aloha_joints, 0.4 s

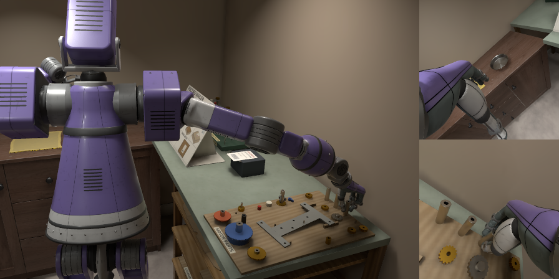R joints 117 122 -133 49 100 -22 9, -40 -833 43, 1 -5 -100, 18 -98 5, 10, tips 15 34 125, 24 60 125, 6 59 126, -10 40 66. L joints 69 43 -41 117 44 -99 48, 496 175 245, 0 0 -100, -100 0 0, 96, tips 15 12 123, 21 -106 124, 4 -106 125, -13 -107 122. Torso joints 512. Base. Camera -960 -144 725, 90 -18 -39, -17 -98 4
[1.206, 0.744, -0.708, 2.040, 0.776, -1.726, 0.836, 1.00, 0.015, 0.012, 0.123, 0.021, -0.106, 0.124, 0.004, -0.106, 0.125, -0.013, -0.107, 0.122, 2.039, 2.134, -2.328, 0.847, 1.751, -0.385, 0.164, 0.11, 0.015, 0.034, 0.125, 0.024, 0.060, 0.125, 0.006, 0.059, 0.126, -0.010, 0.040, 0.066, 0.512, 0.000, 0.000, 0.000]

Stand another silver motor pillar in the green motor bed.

[1.206, 0.744, -0.708, 2.040, 0.776, -1.726, 0.836, 1.00, 0.015, 0.012, 0.123, 0.021, -0.106, 0.124, 0.004, -0.106, 0.125, -0.013, -0.107, 0.122, 2.039, 2.134, -2.328, 0.847, 1.751, -0.385, 0.164, 0.00, 0.016, 0.048, 0.120, 0.023, 0.055, 0.123, 0.006, 0.052, 0.123, -0.010, 0.040, 0.063, 0.512, 0.000, 0.000, 0.000]
